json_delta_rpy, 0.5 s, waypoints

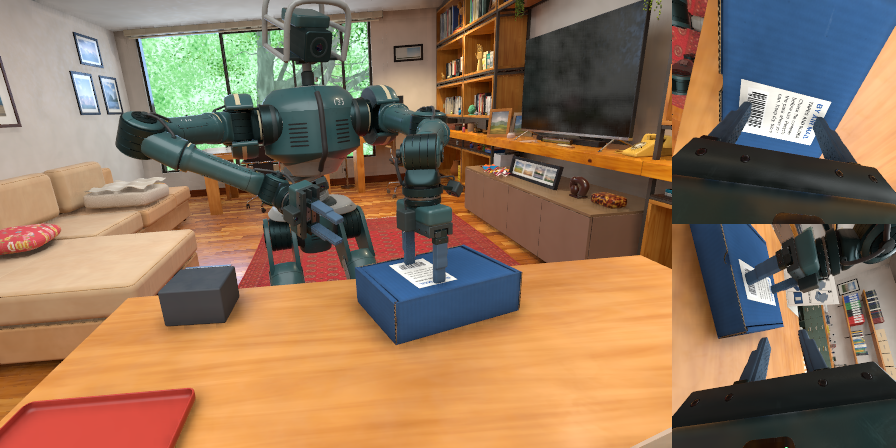R 510 -86 154, 86 43 -29, 32 1 95, 40. L 614 48 89, 1 0 -100, 100 6 1, 87. Base. Camera 1195 -278 377, -92 26 -29, 29 95 -7

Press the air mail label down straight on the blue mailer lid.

{"right": {"position": {"x": 1.1, "y": 0.1, "z": -1.1}, "rotation": {"roll": 0.0, "pitch": 0.1, "yaw": 0.0}}, "left": {"position": {"x": -1.3, "y": -0.3, "z": -7.1}, "rotation": {"roll": 0.0, "pitch": -1.4, "yaw": -0.5}, "grip": 0.80}, "base": {"forward": 0.1, "left": 0.0, "turn_left": 0.0}}
